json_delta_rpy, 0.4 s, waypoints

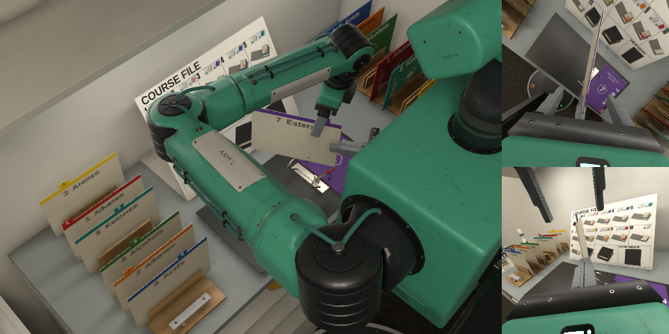R 380 -182 1030, 88 47 -10, 47 -88 -2, 0. L 416 -159 1125, 16 8 -98, 48 -88 0, 84. Base. Camera -86 574 2086, 42 -43 -79, -72 -70 0

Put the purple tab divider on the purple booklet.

{"right": {"position": {"x": -13.4, "y": -49.4, "z": -11.1}, "rotation": {"roll": 17.0, "pitch": 7.3, "yaw": -5.6}}, "left": {"position": {"x": -0.6, "y": 0.3, "z": 15.6}, "rotation": {"roll": 0.3, "pitch": -0.1, "yaw": 0.3}, "grip": 1.00}, "base": {"forward": 0.6, "left": 0.0, "turn_left": 0.0}}
